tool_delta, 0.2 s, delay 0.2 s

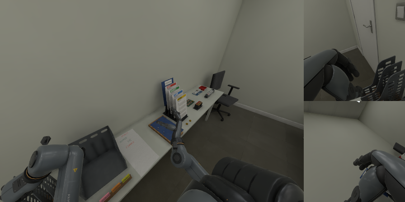R 81 390 439, -64 -15 75, 75 -30 58, 96, tips 17 -13 122, 29 106 123, 6 107 125, -18 107 121. L -462 485 148, -30 93 22, 71 6 70, 22, tips 17 -28 124, 25 -66 125, 6 -66 125, -13 -40 67. Base. Head -39 33. Camera 885, 0 55 84, 100 0 0

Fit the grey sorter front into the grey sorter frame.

R478493497 L492501522500500500501t500500500i500500500m500500500r500500500 B500500500
